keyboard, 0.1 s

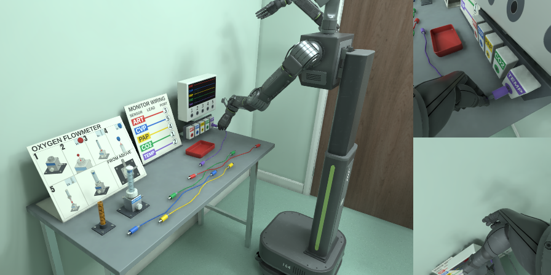R 327 25 1950, -78 34 -53, -40 40 83, 81, tips 13 -10 103, 18 89 104, 3 90 105, -11 90 102, -24 88 86. L 91 695 1756, -17 80 58, 52 -42 74, 0, tips 13 -36 106, 14 -45 106, 6 -37 60, -9 -34 53, -18 -33 49. Base. Camera 736, 1 40 92, 100 -1 0

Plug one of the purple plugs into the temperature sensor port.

L> a1 f1 w1 middle 0 0 -1 ring 0 0 -1 little 0 0 -2
